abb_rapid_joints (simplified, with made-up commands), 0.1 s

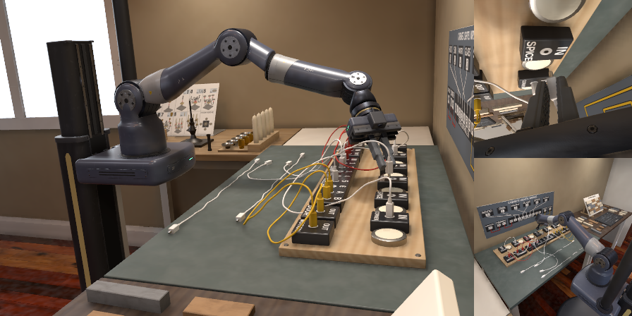R joints 3 74 32 -48 56 81, 790 -182 929, 33 -64 -69, 89 46 1, 12. Torso joints 525. Base. Camera 815 -1194 1187, -34 91 -22, 94 33 -7
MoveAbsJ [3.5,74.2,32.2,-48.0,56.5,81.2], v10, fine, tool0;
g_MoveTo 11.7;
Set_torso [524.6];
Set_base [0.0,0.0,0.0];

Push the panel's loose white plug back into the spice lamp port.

MoveAbsJ [4.0,76.7,31.7,-50.4,54.0,82.3], v150, fine, tool0;
g_MoveTo 0.0;
